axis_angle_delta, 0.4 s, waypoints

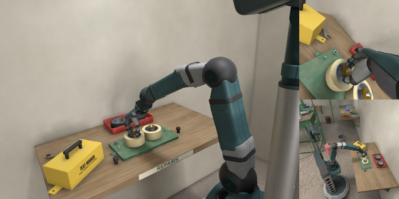R 571 -101 928, 0 0 -100, 98 -22 0, 30, tips 15 23 124, 24 68 125, 6 69 125. Base. Camera -68 630 1434, 55 -76 -34, -82 -56 -7

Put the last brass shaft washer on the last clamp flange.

position: 0.0 0.0 0.2; rotation: -0.31 -0.65 0.69 0.5; gripper: 4.2; thumb: 0.0 -0.7 0.0; index: 0.0 0.8 0.0; middle: 0.0 0.7 0.0
base: 0.0 0.0 -0.1
